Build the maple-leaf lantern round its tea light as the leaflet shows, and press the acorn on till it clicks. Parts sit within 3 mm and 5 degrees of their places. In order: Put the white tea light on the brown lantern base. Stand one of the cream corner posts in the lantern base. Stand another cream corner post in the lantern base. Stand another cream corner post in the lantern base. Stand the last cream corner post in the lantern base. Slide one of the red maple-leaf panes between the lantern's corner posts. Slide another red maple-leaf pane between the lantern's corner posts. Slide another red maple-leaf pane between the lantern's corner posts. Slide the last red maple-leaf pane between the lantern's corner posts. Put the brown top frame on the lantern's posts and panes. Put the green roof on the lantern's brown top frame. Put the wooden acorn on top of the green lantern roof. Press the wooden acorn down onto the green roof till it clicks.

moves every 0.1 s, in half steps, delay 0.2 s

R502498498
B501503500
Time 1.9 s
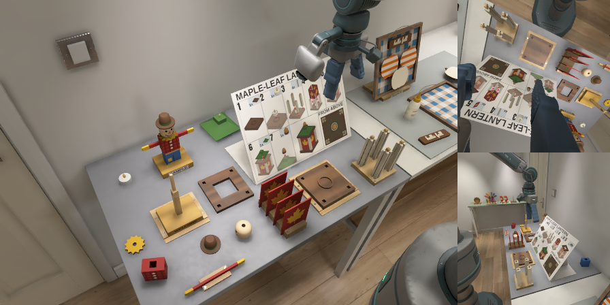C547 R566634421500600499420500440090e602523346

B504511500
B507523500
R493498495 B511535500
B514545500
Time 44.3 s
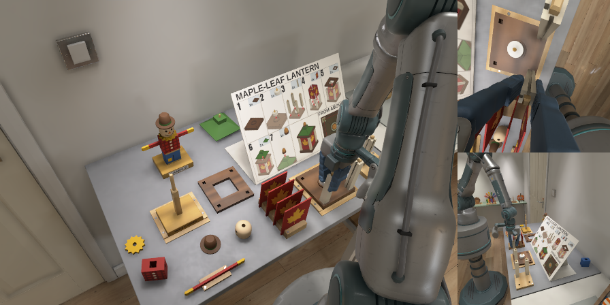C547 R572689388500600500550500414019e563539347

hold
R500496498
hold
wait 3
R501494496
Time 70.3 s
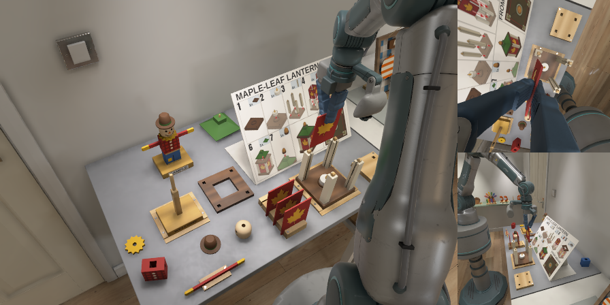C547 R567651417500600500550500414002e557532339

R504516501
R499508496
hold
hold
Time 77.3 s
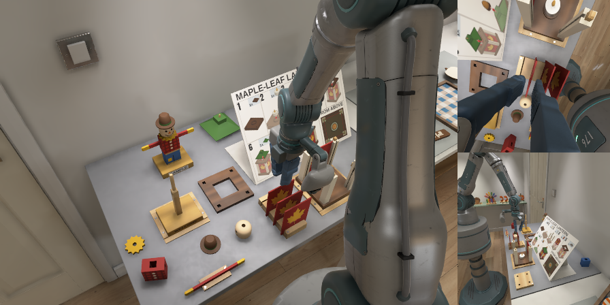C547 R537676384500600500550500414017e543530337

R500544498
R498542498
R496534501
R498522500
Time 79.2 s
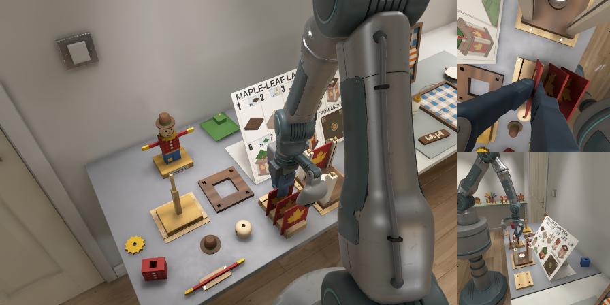C547 R536690385500600500551500414002e541538347

R506424501500506500500
R515400505500514502500
R531386517500530502500
R547384526500544500500
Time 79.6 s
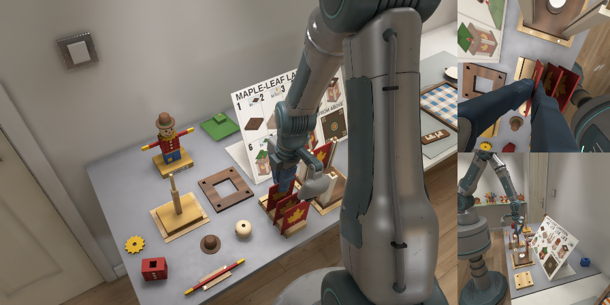C547 R537680386500600500548500412002e543530337

R557388534498554498500
R562394538500558500500
R571420544500568500500
R582446550500576500500
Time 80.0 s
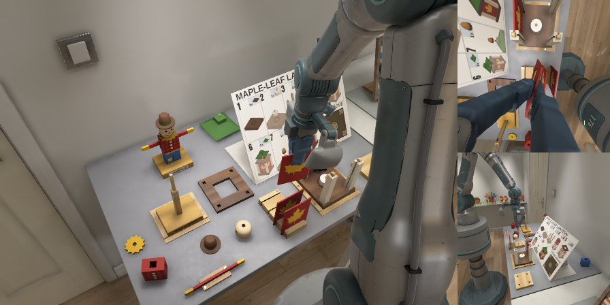C547 R547657392500600500518500402002e549523324

R589476555500582500500
R592492556500584498500
R589498555500584498500
R587498553502582498500
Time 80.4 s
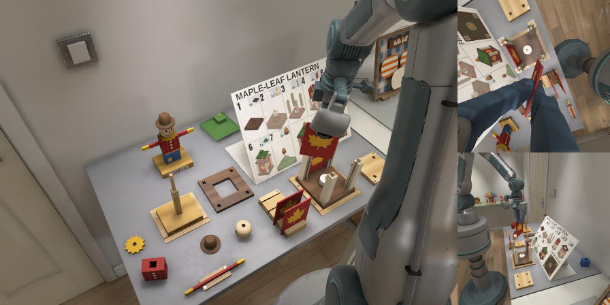C547 R561647401499600500472500404002e554524326

R577502545502572500500
R564506537502560500500
R538514521502538500500
R516520509502516498500
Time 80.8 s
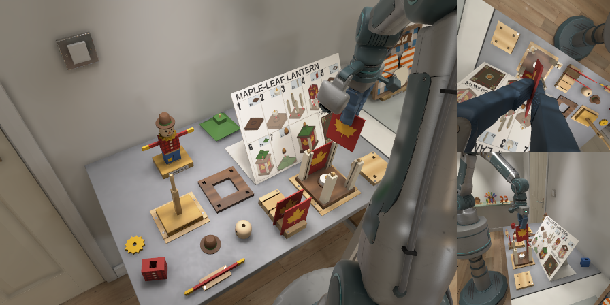C547 R579648412499600500424499435002e562529335

R504514499502504498500
hold
hold
hold
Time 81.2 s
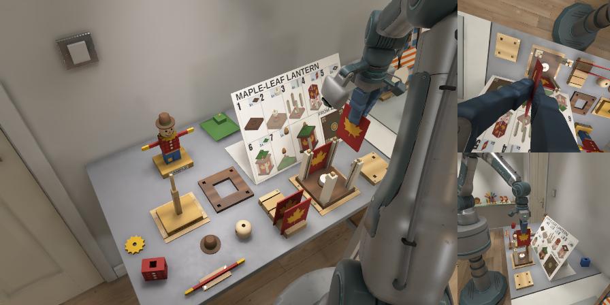C547 R585652416500600500413500450002e564532339

R500498498
hold
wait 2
R503504491
R506512487498500500500
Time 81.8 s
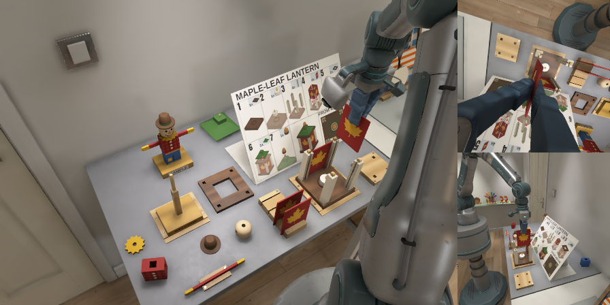C547 R585652416500600500414500450002e564532339

R506518489
R503518493
R499510496
hold
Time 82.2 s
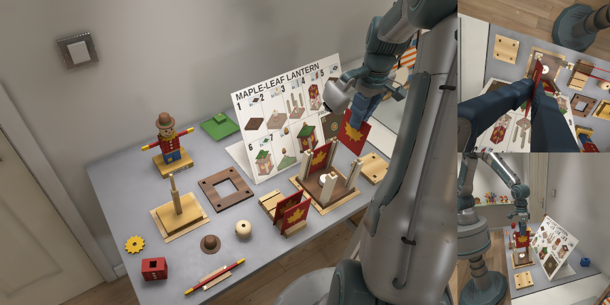C547 R586655414500600499414500450002e565533340

hold
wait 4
R500500498
R499506496
R499510496
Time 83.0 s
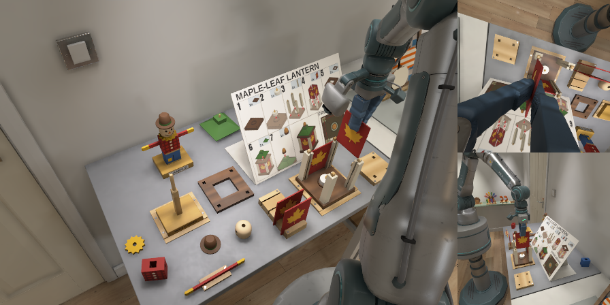C547 R586656414500600499414500450002e565534341

R499512496
R500508498
hold
hold
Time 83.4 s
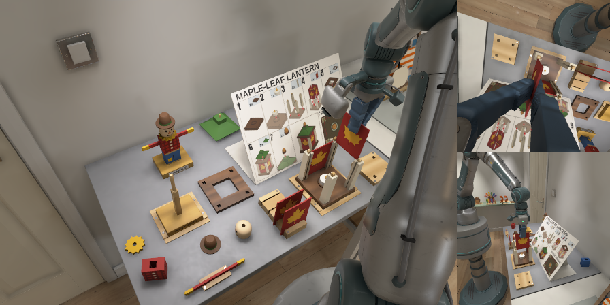C547 R586658414500600499414500450002e566534342

hold
R499510496
R499526496500500502500
R500542498
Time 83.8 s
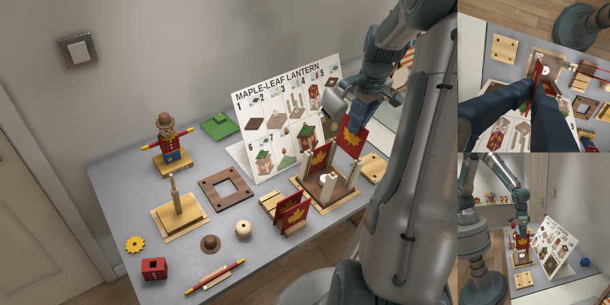C547 R586659414500600499414500450002e566535342

R500552498
R500558498
R499560496
R500558498
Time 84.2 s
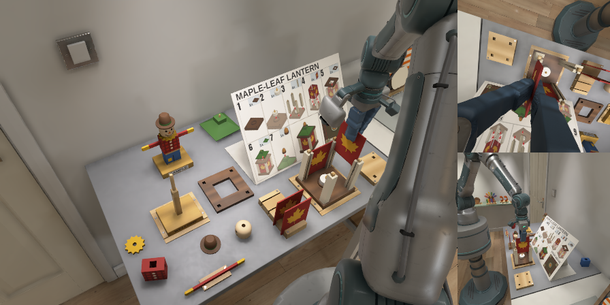C547 R586667414499600499414499450002e567538346

R499556496
R499546496
R499536496
R500524498
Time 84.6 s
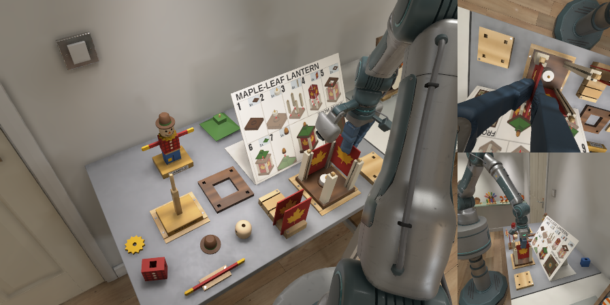C547 R586680414499600499414499450002e569544352

R500516498
R500508498
R500504498
hold
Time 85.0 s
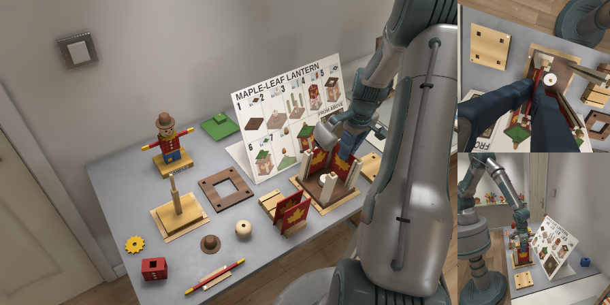C547 R586686414499600499414499450002e570548355

hold
R501500496500500500510
R501500496500500500508
hold
hold
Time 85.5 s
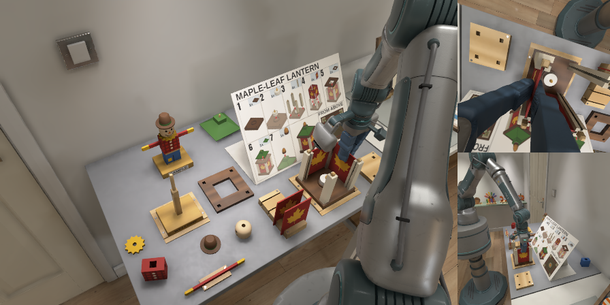C547 R586687414499600499414499450002e570548356

hold
hold
hold
hold
R497494496
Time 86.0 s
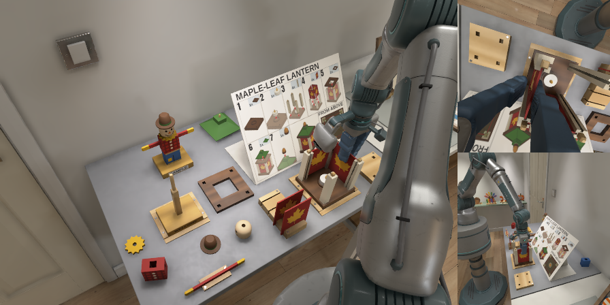C547 R586687414499600499414499450014e570548356

R495488497
R495474497
R497458496
R499432494
R496414491500506500503
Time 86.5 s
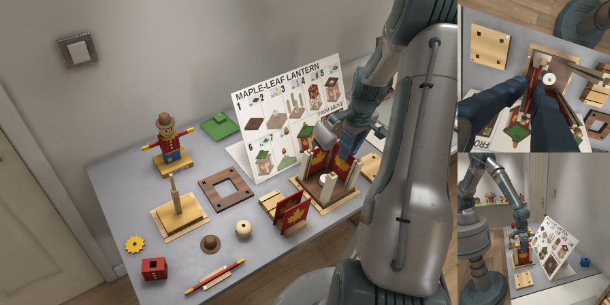C547 R585684414499600499414499450014e569547355

R482420477500522500500
R464442460500540500500
R445468441500558500500
R432486429500574500500
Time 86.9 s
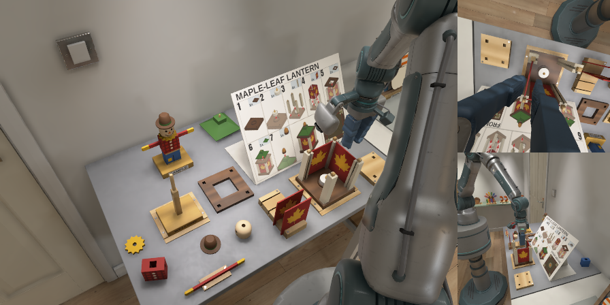C547 R581668410499600499407499463017e565536344

R425496422500580500500
R426498420500582500500
R426500420500584502500
R426502420500584502500
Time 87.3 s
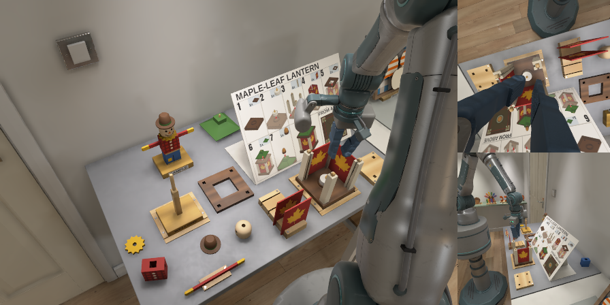C547 R567666395500600500401500517017e557528334

R424514420500582502500
R427526424500580502500
R437534432500570502500
R450532446500556502500
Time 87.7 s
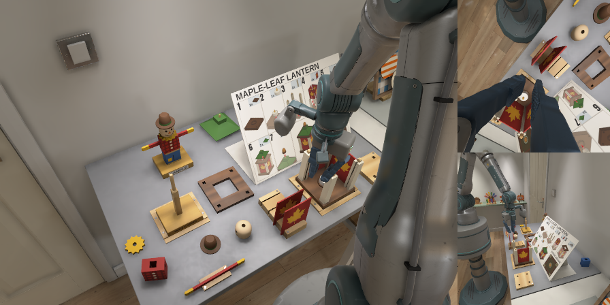C547 R552669379500600500427500569017e550524327

R469530465498536502500
R487524482498516500500
R497514492500504500500
hold
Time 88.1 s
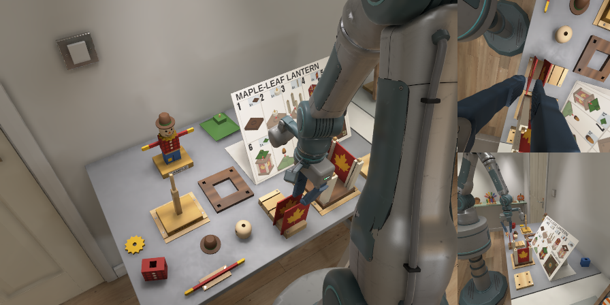C547 R545676372500600500450500586017e547526330

hold
hold
hold
hold
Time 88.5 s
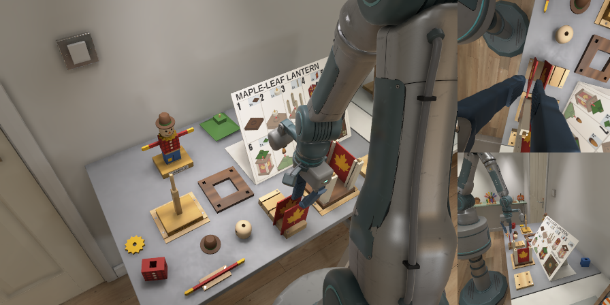C547 R545677371500600500450500586017e547526330

hold
R500512500
R500526502
R500540500
R500544498
R499542494
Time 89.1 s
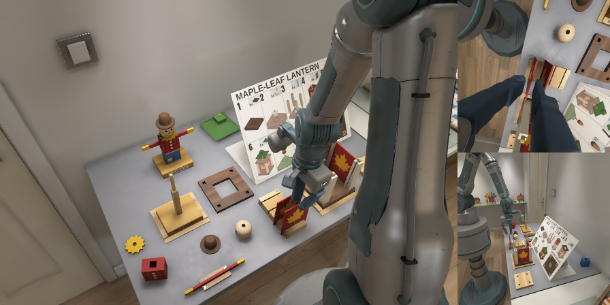C547 R545680372500600500450500586017e547527333

R501534494
R501522494
R501512496
R501504496
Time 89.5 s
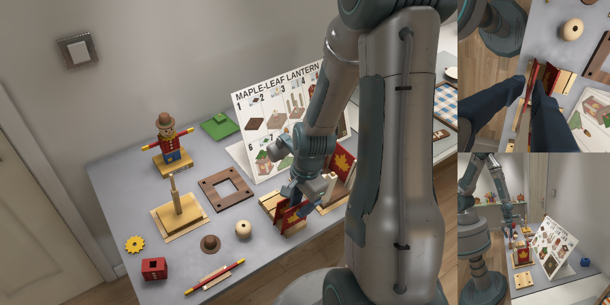C547 R545689371500600500450500586017e546534342

hold
hold
hold
R500498498500500500483
hold
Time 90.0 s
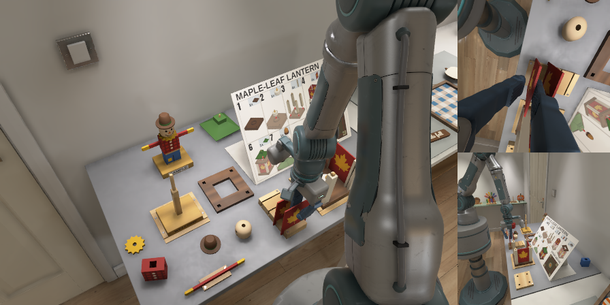C547 R545690371500600500450500586017e546534343

hold
hold
hold
hold
hold
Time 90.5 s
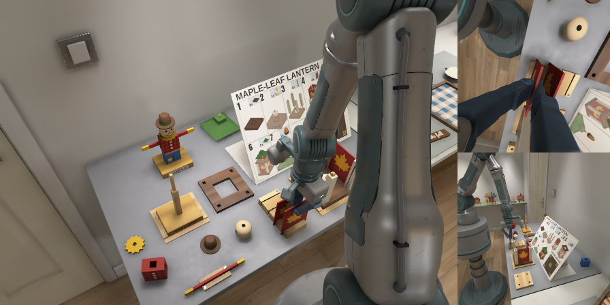C547 R545690371500600499450501586002e546534343

hold
R498480500
R498460500
R498430500
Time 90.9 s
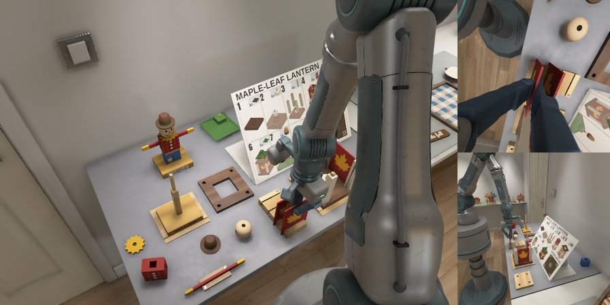C547 R545689371501600499449501586002e546534342

R498404500
R499384496
R504378497
R513386506
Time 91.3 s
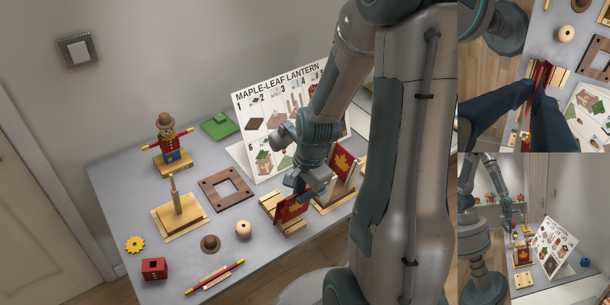C547 R545675371500600500450500586002e547526331

R525400516
R551422535
R577442553
R595466566
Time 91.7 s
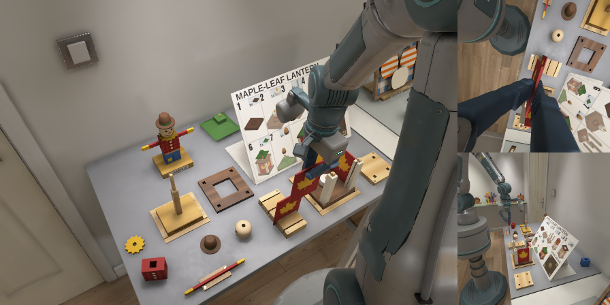C547 R548653373500600500450499586002e549518311

R600484569
R600494567
R593498564
R577504553
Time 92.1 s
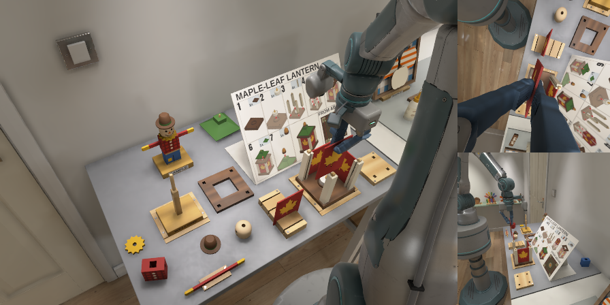C547 R570647389499600500450500586002e557520318

R560510540
R535516522
R516518507
R504512499
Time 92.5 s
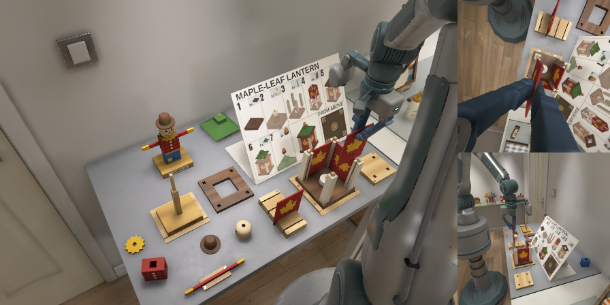C547 R582649398499600500450500586002e561524325

hold
hold
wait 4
R493504493
R488512490502498502500
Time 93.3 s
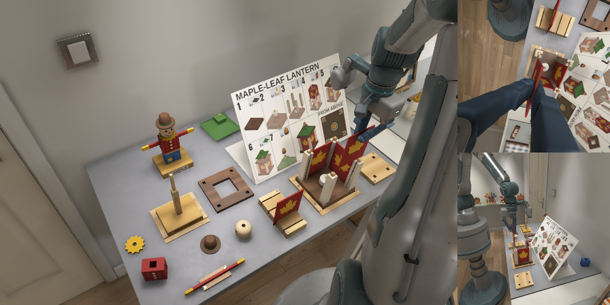C547 R583652398500600500450500586002e563525328

R490518492
R497518494
R500512498
hold
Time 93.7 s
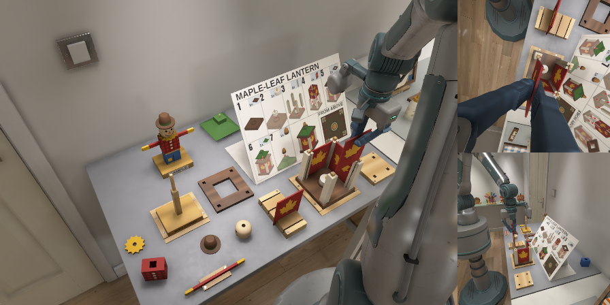C547 R581655397499600501449499586002e563525328

R499496496
hold
hold
hold
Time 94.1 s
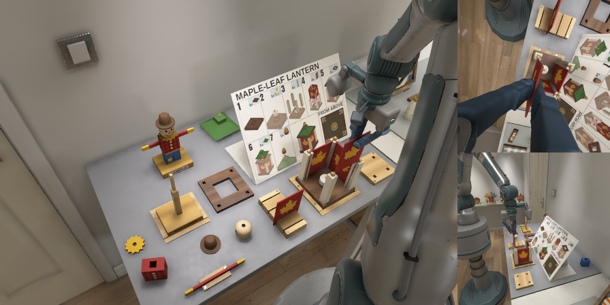C547 R581656397499600501449499586002e563526329

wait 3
R500500498
R502504498
R502510498
R499512496
R499508496
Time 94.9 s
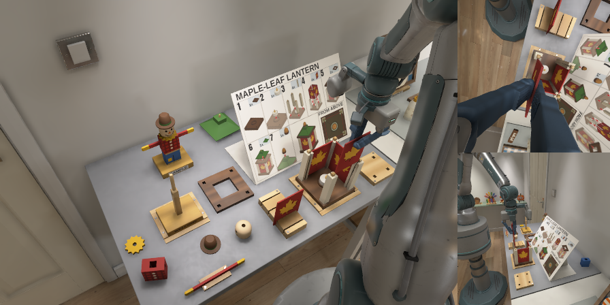C547 R582657398499600501449499586002e563527330

R499502496
hold
hold
R498512498502500500500
R498526498
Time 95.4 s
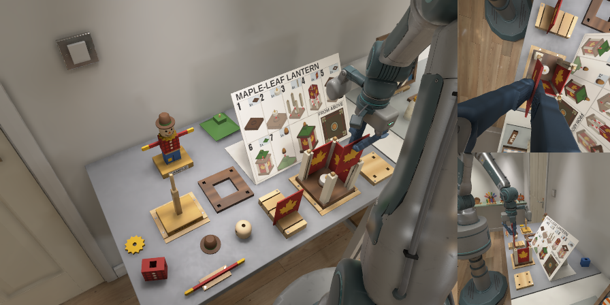C547 R582659397499600501449499586002e563527331

R498542498
R500552498
R500560498
R500560498
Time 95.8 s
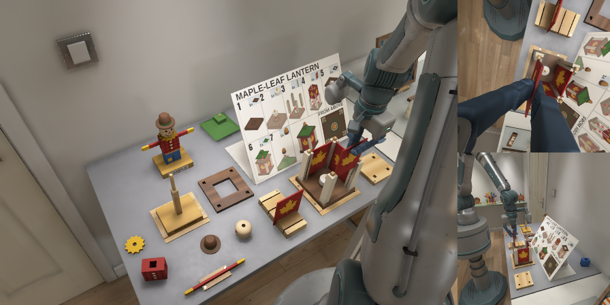C547 R581664398499600502449498586002e564529334

R500558498
R498554498
R498546498
R500536498
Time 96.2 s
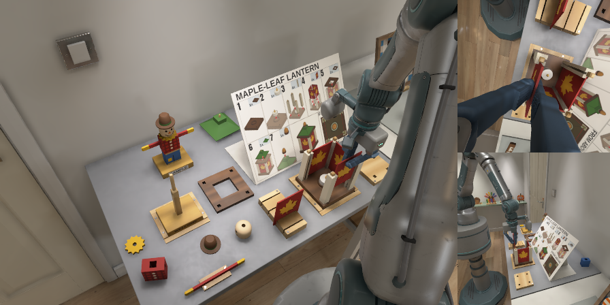C547 R581678398499600501449498586002e567536344

R500524498
R500516498
R500508498
R500506498
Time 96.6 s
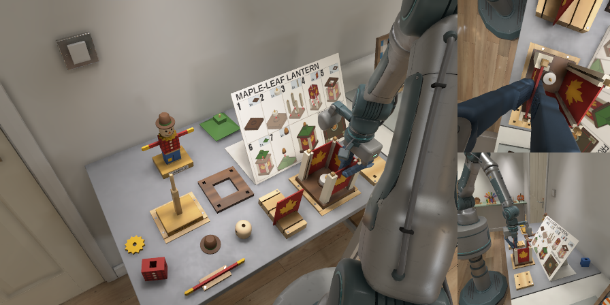C547 R581686398499600501449499586002e568540348

hold
hold
R498500498502500500510
R498500498502500500508
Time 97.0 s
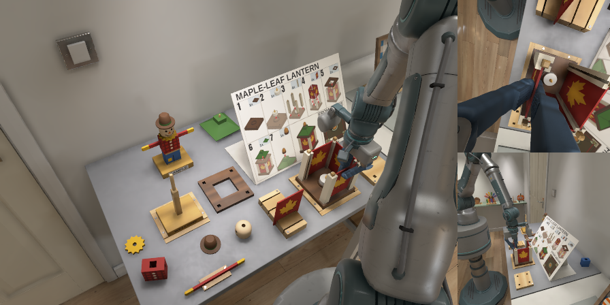C547 R581687398499600501449499586002e568541348

hold
hold
hold
hold
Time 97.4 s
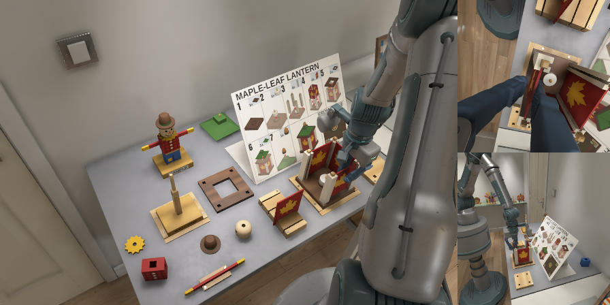C547 R581687398499600502449498586014e568541348

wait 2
R500494498
R498488500
R498474500
R497458496
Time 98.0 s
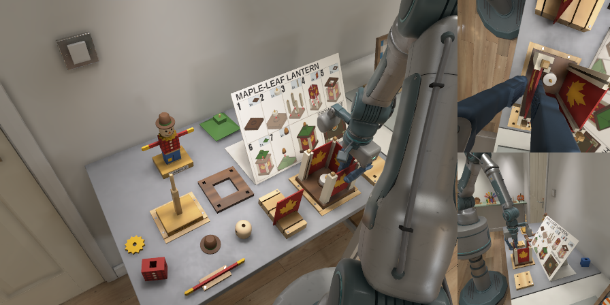C547 R581687398499600502449498586014e568540348

R495436493
R488422490500500500503
R464432480
R437456469498500500500
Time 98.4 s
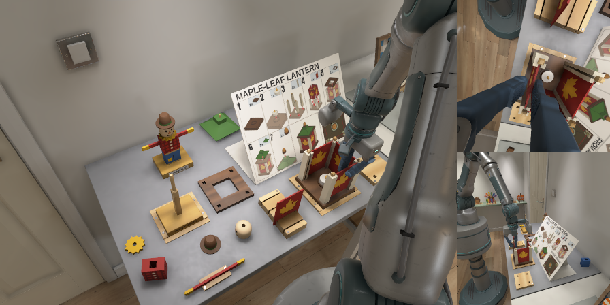C547 R580677398499600502449498586014e565533340

R411480457
R393494448
R388510445498500500500
R395524448
